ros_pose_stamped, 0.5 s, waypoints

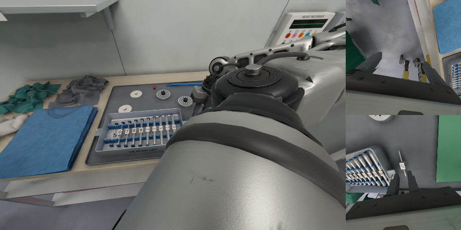R 161 -424 79, 12 25 -96, -81 -54 -24, 22. L 492 254 256, 0 0 -100, 0 -100 0, 110. Base. Head -60 48. Camera 79 -68 467, 34 -58 -74, -87 -50 0
right_pose: {position: {x: 0.1607, y: -0.4241, z: 0.0786}, orientation: {x: -0.877, y: 0.459, z: 0.004, w: 0.141}}
right_gripper: {position: 0.0216}
left_pose: {position: {x: 0.4918, y: 0.2543, z: 0.2559}, orientation: {x: 1.000, y: 0.001, z: 0.000, w: 0.000}}
left_gripper: {position: 0.1100}
base: {forward: 0.0000, left: 0.0000, turn_left: 0.000}
head: {pan: -1.047, tilt: 0.836}

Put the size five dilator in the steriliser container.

right_pose: {position: {x: 0.1710, y: -0.4167, z: 0.0283}, orientation: {x: -0.877, y: 0.460, z: 0.004, w: 0.140}}
left_pose: {position: {x: 0.4918, y: 0.2543, z: 0.2560}, orientation: {x: 1.000, y: 0.001, z: 0.000, w: 0.000}}
